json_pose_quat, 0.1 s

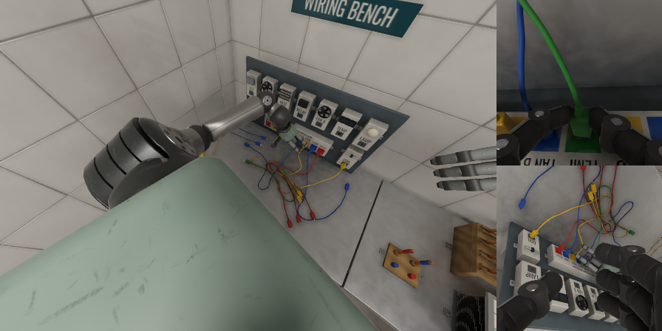R 504 -73 1298, 5 44 -89, -87 46 18, 27, tips 0 -23 145, 23 21 146, 0 21 146, -23 21 146. L 617 349 939, 47 -3 -88, -1 100 -4, 9, tips 0 15 144, 23 -80 144, 0 -12 145, -23 -83 142. Base. Camera 100 55 1571, 35 42 -84, 77 -64 0
{"right": {"position": [0.504, -0.073, 1.298], "rotation": [0.135, -0.484, 0.844, 0.186], "gripper": 0.027, "thumb": [0.000, -0.023, 0.145], "index": [0.023, 0.021, 0.146], "middle": [0.000, 0.021, 0.146], "ring": [-0.023, 0.021, 0.146]}, "left": {"position": [0.617, 0.349, 0.939], "rotation": [0.244, -0.008, 0.970, -0.017], "gripper": 0.009, "thumb": [0.000, 0.015, 0.144], "index": [0.023, -0.080, 0.144], "middle": [0.000, -0.012, 0.145], "ring": [-0.023, -0.083, 0.142]}, "base": [0.000, 0.000, 0.000]}

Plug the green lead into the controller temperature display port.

{"right": {"thumb": [0.000, -0.023, 0.144], "index": [0.023, 0.022, 0.146], "middle": [0.000, 0.022, 0.146], "ring": [-0.023, 0.022, 0.146]}, "left": {"position": [0.618, 0.349, 0.940], "rotation": [0.226, -0.014, 0.974, -0.024], "gripper": 0.000, "thumb": [0.000, -0.018, 0.124], "index": [0.023, -0.078, 0.145], "middle": [0.000, 0.034, 0.110], "ring": [-0.023, -0.079, 0.145]}}
